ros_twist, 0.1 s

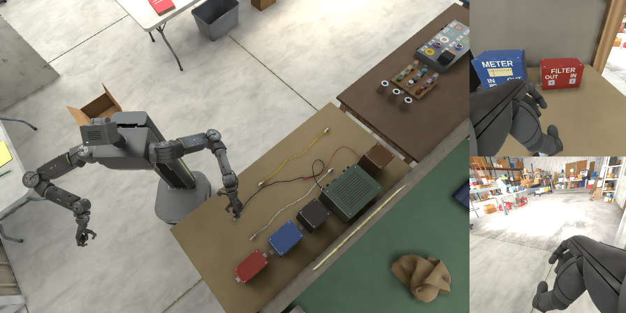R 502 -199 219, 51 50 -70, 70 -71 0, 20, tips 13 17 90, 14 62 92, 5 37 62, -8 33 56, -18 33 50. L 331 532 139, 51 -39 -76, -61 -80 0, 18, tips 13 -17 90, 14 -59 91, 5 -36 62, -9 -34 55, -18 -33 50. Base. Camera 666 724 1674, -41 -11 -91, -4 99 -10

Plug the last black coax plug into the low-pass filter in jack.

right_twist: {linear: {x: 0.000, y: 0.000, z: 0.000}, angular: {x: 0.00, y: 0.00, z: 0.00}}
right_gripper: {position: 0.020}
right_thumb: {thumb_x: 0.000, thumb_y: 0.000, thumb_z: 0.000}
right_index: {index_x: 0.000, index_y: 0.000, index_z: 0.000}
right_middle: {middle_x: 0.000, middle_y: 0.000, middle_z: 0.000}
right_ring: {ring_x: 0.000, ring_y: 0.000, ring_z: 0.000}
right_little: {little_x: 0.000, little_y: 0.000, little_z: 0.000}
left_twist: {linear: {x: -0.074, y: 0.054, z: -0.174}, angular: {x: 0.04, y: 0.06, z: 0.12}}
left_gripper: {position: 0.018}
left_thumb: {thumb_x: -0.004, thumb_y: -0.010, thumb_z: -0.003}
left_index: {index_x: 0.000, index_y: 0.000, index_z: 0.000}
left_middle: {middle_x: 0.000, middle_y: 0.000, middle_z: 0.000}
left_ring: {ring_x: 0.000, ring_y: 0.000, ring_z: 0.000}
left_little: {little_x: 0.000, little_y: 0.000, little_z: 0.000}
cmd_vel: {linear: {x: 0.000, y: 0.000}, angular: {z: 0.00}}
